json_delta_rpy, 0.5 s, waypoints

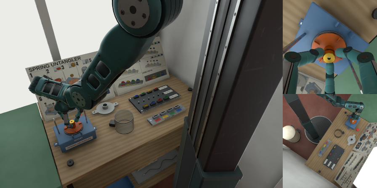R 415 -275 106, 0 1 -100, 83 56 1, 27, tips 0 -23 152, 19 11 152, -19 11 152. Base. Camera 107 386 759, -3 -80 -60, -100 4 0

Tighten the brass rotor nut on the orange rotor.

{"arm": {"position": {"x": -0.6, "y": 0.2, "z": -0.1}, "rotation": {"roll": -0.4, "pitch": -0.1, "yaw": 68.0}, "grip": 0.19, "thumb": {"thumb_x": 0.0, "thumb_y": 0.9, "thumb_z": -0.3}, "index": {"index_x": -0.6, "index_y": -0.2, "index_z": -0.1}, "middle": {"middle_x": -0.8, "middle_y": 0.9, "middle_z": 0.4}}, "base": {"forward": -0.2, "left": 0.0, "turn_left": 0.0}}
